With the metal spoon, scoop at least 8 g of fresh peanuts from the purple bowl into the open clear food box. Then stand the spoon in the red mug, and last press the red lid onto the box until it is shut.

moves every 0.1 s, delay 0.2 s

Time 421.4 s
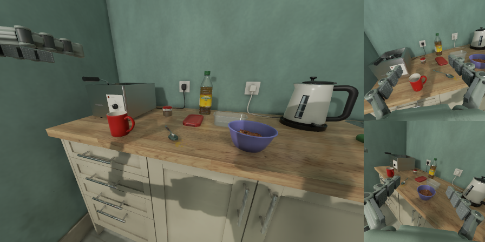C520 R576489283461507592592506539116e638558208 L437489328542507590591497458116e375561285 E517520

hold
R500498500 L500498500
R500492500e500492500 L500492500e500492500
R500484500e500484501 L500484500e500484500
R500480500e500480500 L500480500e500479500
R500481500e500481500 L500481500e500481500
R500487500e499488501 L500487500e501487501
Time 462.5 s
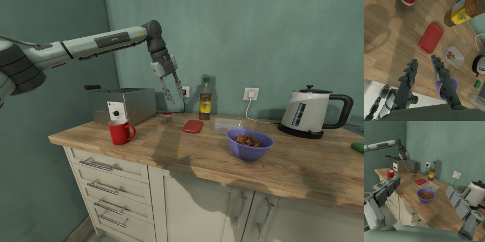C520 R576488283461507592592506539116e638558207 L496521388530589534581458540038e415497318 E517520

L529511506509514507500
L529511507509514507500
L530511507509514507500
L530512506509513507500
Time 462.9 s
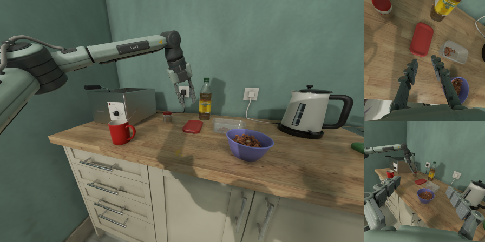C520 R576488283461507592592506539116e638558207 L510526391527588540592464515038e424497322 E517520

L529511506509514507500
L529511506509514507500
L529512506509514507500
L529513507509513507500
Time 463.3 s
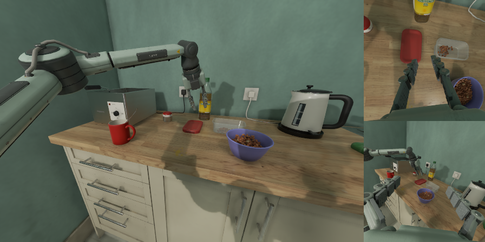C520 R576488283461507592592506539116e638558207 L523531394526585545596475491038e434497325 E517520

L527515509508512506500
L522518511505509504500e519505504
L516520513503505502500
L510516511502502501500
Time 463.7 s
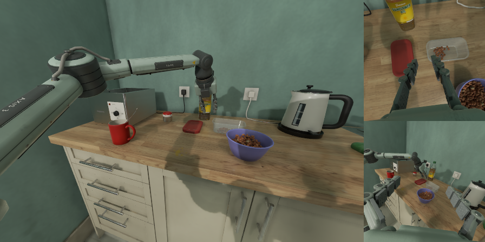C520 R576488283461507592592506539116e638558207 L536538398527582550594487470038e443499327 E517520

L505512507
L502506503
hold
L500500500
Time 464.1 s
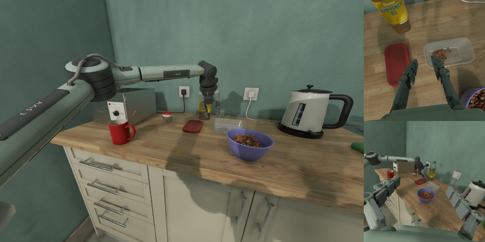C520 R576488283461507592592506539116e638558207 L540545402527582551594490467038e449502329 E517520

hold
L500500501500500500497
L501503502
L502506503
L503511506500500500491
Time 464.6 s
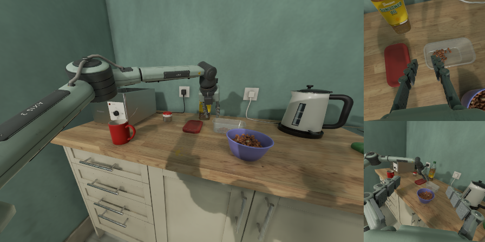C520 R576488283461507592592506539116e638558207 L540545402527582551594490467038e449503329 E517520

L505514508500501500489
L505516509
L504513508
L503509505
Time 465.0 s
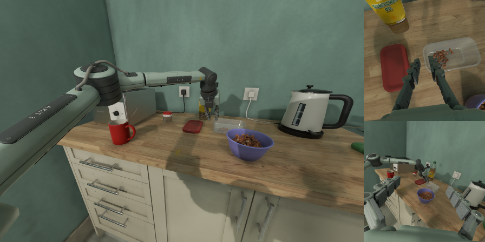C520 R576488283461507592592506539116e638558207 L542550405528582551593490466025e451505330 E517520

L501504503
L500502501
hold
L500501500500500500476
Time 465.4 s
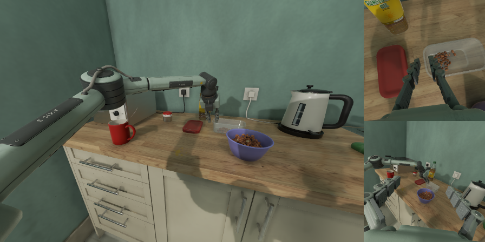C520 R576488283461507592592506539116e638558207 L542553407528582551593490466025e454508331 E517520

L500500500
hold
hold
hold
hold
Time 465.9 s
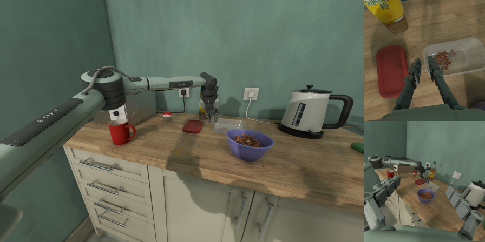C520 R576488283461507592592506539116e638558207 L542553407528582551593490466014e454508331 E517520

hold
hold
hold
hold
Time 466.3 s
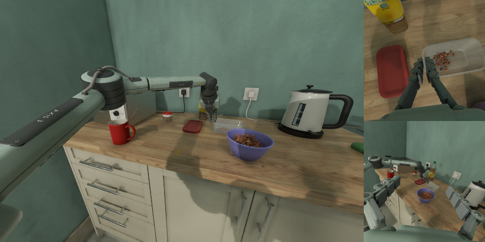C520 R576488283461507592592506539116e638558207 L543553407528582551593490466006e454508331 E517520

L500499498500499500500
L499498495500496500500
L498498489501491500500
L497498484501488500500
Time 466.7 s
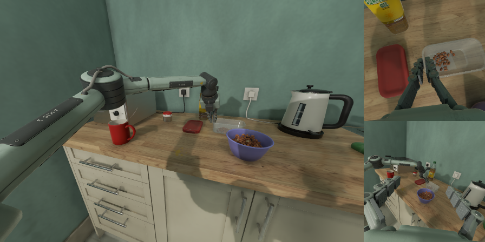C520 R576488283461507592592506539116e638558207 L542553407527582551594490467006e454508331 E517520

L497498482500486500500
L496499482499485500500
L497500482499485500500
L498501483499487500500
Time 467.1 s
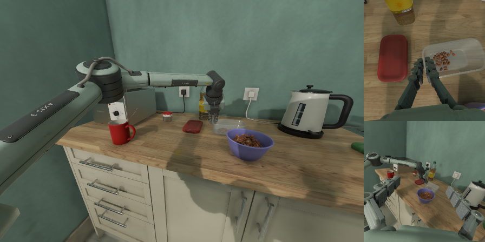C520 R576488283461507592592506539116e638558207 L541553400516581556598490486006e454503329 E517520

L499501488500492500500
L499502495500496499531
hold
hold
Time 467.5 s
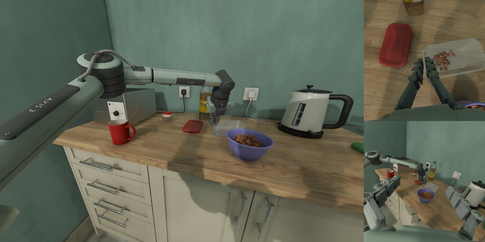C520 R576488283461507592592506539116e638558207 L540553393507581558599490502006e456500328 E517520

L500500500
hold
hold
hold
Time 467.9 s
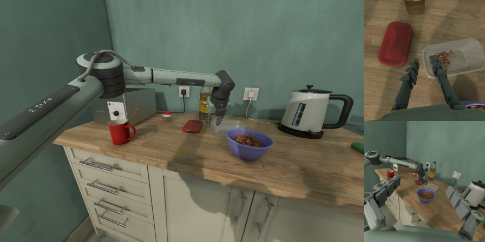C520 R576488283461507592592506539116e638558207 L540553393507581558599489503037e456500328 E517520

hold
L500496498
L499491497500500501505
L497485497
L494482498500502500520
L487485503500505501500
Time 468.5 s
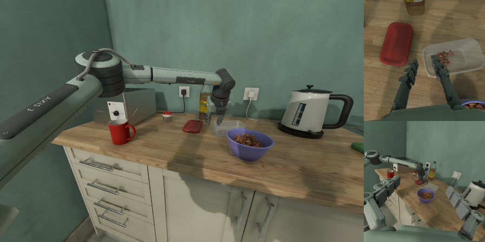C520 R576488283461507592592506539116e638558207 L540552393507581558599490503037e456499327 E517520

L480491510500507503540
L473498517500510503539
L469503521500512503540e470506502
L467506523501512504537e472507501
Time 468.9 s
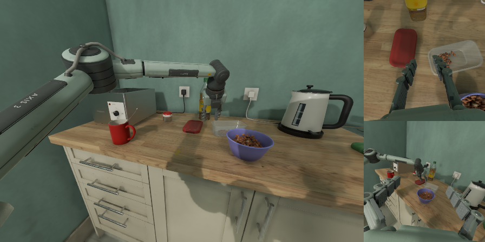C520 R576488283461507592592506539116e638558207 L534545394509581557600492496052e450497327 E517520

L469507522501511504536e475509501
L475511521500509503500
L482514520500507502510
L491517517501505502500
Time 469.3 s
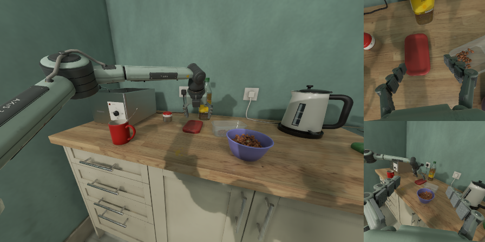C520 R576489283461507592592506539116e638558207 L520547404515582556598498478106e438501327 E517520

L498518514
L502514509
L502509506
L501504502
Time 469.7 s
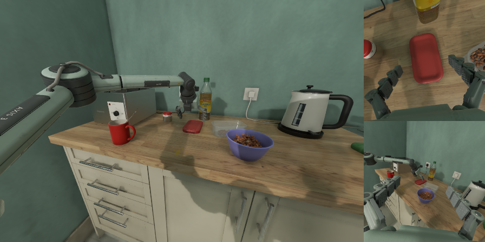C520 R576489283461507592592506539116e638558207 L516555412517582555595500470116e436506329 E517520

hold
L500500500
hold
hold
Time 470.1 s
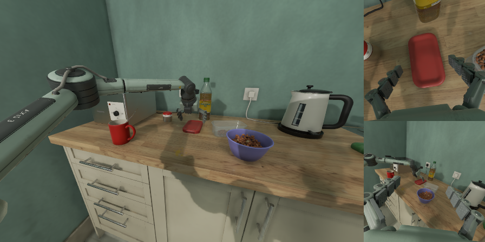C520 R576489283461507592592506539116e638558207 L516557413517582555596500471116e437507330 E517520

L501503502
L501507504
L502511506
L502514508
L502514508
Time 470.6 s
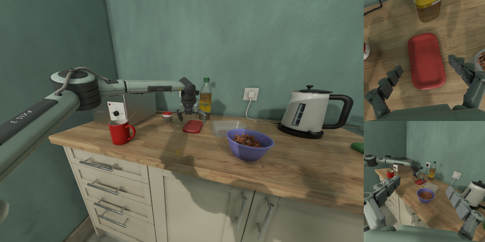C520 R576489283461507592592506539116e638558207 L516559414517582555596500471116e437508330 E517520

L502513507
L502509504
L501504502
L500501501
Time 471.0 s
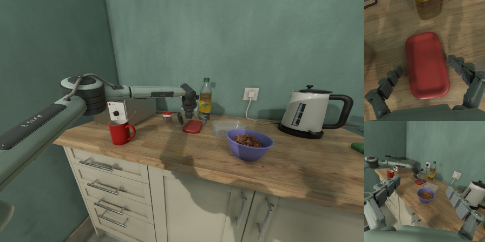C520 R576489283461507592592506539116e638558207 L517565418517582555596500471116e440512332 E517520

hold
L500500500500500500460
L500500500500500500460
L500500500500500500460
hold
L500500500500500500460
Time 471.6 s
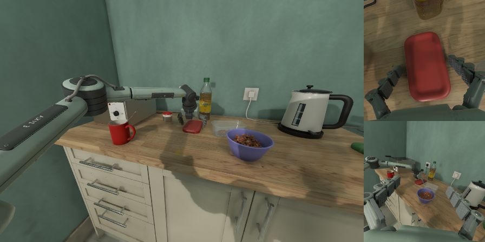C520 R576489283461507592592506539116e638558207 L518566418517582555596500471116e440512332 E517520

L500500500500500500460
L500500500500500500490
L500500500500500500490
L500500500500500500490
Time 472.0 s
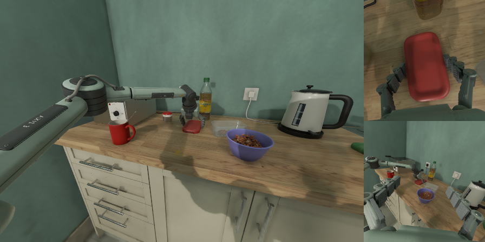C520 R576489283461507592592506539116e638558207 L518566418517582555596500471097e440512332 E517520

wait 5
L500494500
L500485500500501500500
L501472500500503500500
L501463499500505500500
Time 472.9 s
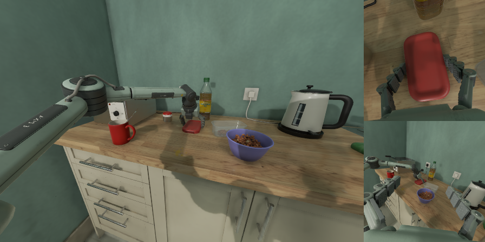C520 R576489283461507592592506539116e638558207 L517565418517582555596500471097e440512332 E517520

L505464497500507501500
L509472495500509501500
L515483493501513501500
L519493490501516502500
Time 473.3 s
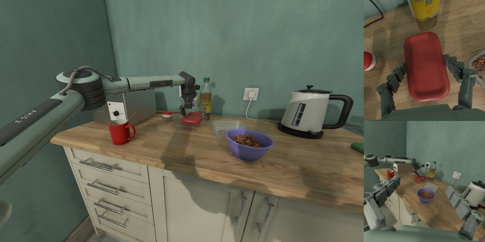C520 R576489283461507592592506539116e638558207 L519551417521582554593501463097e441508330 E517520

L521498488501517502500
L522499488501518502500
L522499488501518501500e505502501
L521499488501518501500
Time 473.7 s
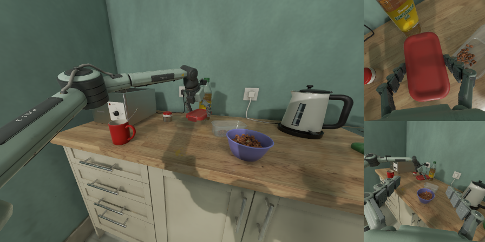C520 R576489283461507592592506539116e638558207 L526546413530582549582504443097e442507330 E517520

L521499488501518501500
L521500488501517502500
L522500487501517502500
L522499487501518502500
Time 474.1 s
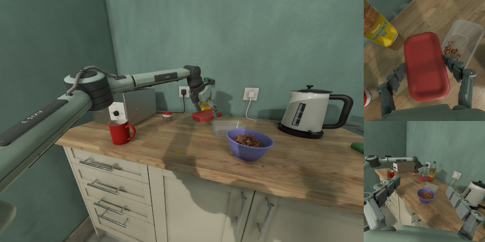C520 R576488283461507592592506539116e638558207 L536545408541582540563506422097e445509331 E517520

L521499488501518501500
L521500488501517501500
L522500487501517502500
L522499487501517502500
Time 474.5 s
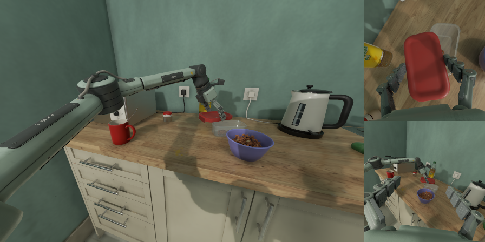C520 R576488283461507592592506539116e638558207 L546545402548583529539509408097e451511332 E517520

L521499487501516501500
L520499488501514501500
L516500491501510501500
L512500494500506501500
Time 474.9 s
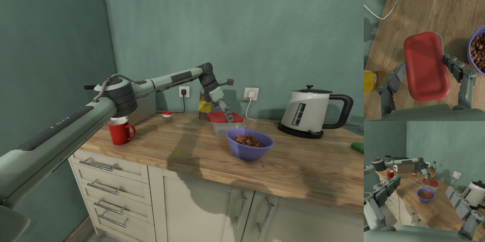C520 R576488283461507592592506539116e638558207 L555545396552584517513511402097e461513332 E517520

L505500497
hold
hold
hold
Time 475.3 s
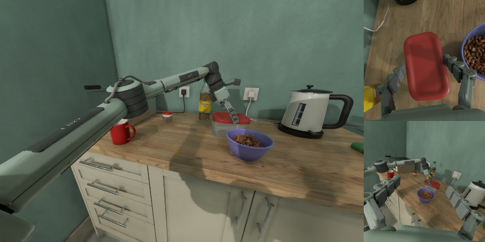C520 R576488283461507592592506539116e638558207 L561545393552584511503512401097e467514331 E517520

L500502500
L500504500
L500507501
L500509500
